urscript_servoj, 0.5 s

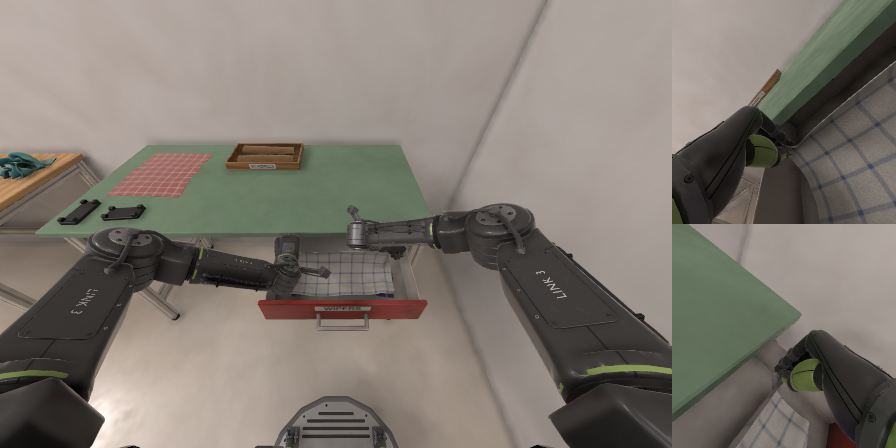R joints 80 12 -118 71 50 -90 148, 580 -178 825, 23 -13 -96, 30 -93 20, 0, tips 14 46 123, 20 52 126, 2 49 126, -12 47 122, -28 49 110. L joints 75 26 -121 92 0 -72 112, 576 145 813, 44 18 -88, -90 0 -45, 0, tips 14 -45 124, 21 -53 127, 4 -49 125, -12 -47 122, -28 -49 109. Torso joints 449. Base. Head 0 45. Camera 106 0 1420, 70 0 -71, 0 -100 0
servoj([1.4021, 0.2152, -2.0621, 1.2423, 0.8773, -1.5755, 2.5780]) # right
rq_move(255) # right
set_thumb([0.014, 0.046, 0.123]) # right
set_index([0.020, 0.052, 0.126]) # right
set_middle([0.002, 0.049, 0.126]) # right
set_ring([-0.012, 0.047, 0.122]) # right
set_little([-0.028, 0.049, 0.110]) # right
servoj([1.3052, 0.4618, -2.1172, 1.6138, -0.0007, -1.2511, 1.9530]) # left
rq_move(255) # left
set_thumb([0.014, -0.045, 0.124]) # left
set_index([0.021, -0.053, 0.127]) # left
set_middle([0.004, -0.049, 0.125]) # left
set_ring([-0.012, -0.047, 0.122]) # left
set_little([-0.028, -0.049, 0.109]) # left
set_torso([0.449])
set_base([0.000, 0.000, 0.0000])
set_head([-0.0010, 0.7857])

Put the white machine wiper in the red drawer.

servoj([1.3856, 0.2344, -2.0590, 1.2970, 0.8821, -1.6002, 2.5934]) # right
set_thumb([0.019, 0.072, 0.110]) # right
set_index([0.019, 0.033, 0.117]) # right
set_middle([0.005, 0.039, 0.121]) # right
servoj([1.3092, 0.4776, -2.1062, 1.6529, 0.0899, -1.2311, 1.8984]) # left
rq_move(254) # left
set_thumb([0.019, -0.073, 0.109]) # left
set_index([0.019, -0.033, 0.118]) # left
set_middle([0.005, -0.042, 0.121]) # left
set_base([0.000, 0.000, 0.0001])
